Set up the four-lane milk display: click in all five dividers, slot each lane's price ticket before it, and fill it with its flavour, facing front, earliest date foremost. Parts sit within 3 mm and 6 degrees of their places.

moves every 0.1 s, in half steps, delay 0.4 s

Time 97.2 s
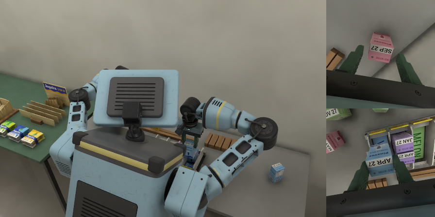C536 R526733489500600499409500542046e589676447 L438751601500600500493500600066e391698539

R500526500
R500516500
R500506500
R500502500500500500508 L500500500500500500497
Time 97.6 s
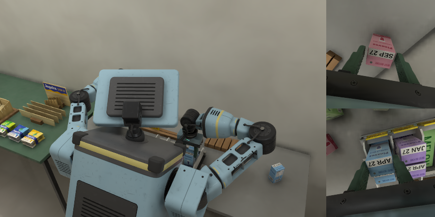C536 R526748489500600499409500542046e590683449 L438755601500600500493500600060e391699539

hold
hold
hold
hold
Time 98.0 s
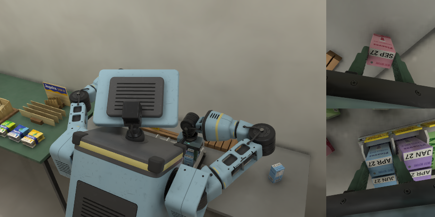C536 R526752489500600499409500542046e590686450 L438755601500600500493500600046e391699539

hold
R500480500 L500482500
R502462499 L503464495
R506450498e503468484 L519460475500498500500
R518450497500502500504 L539466450500492500500
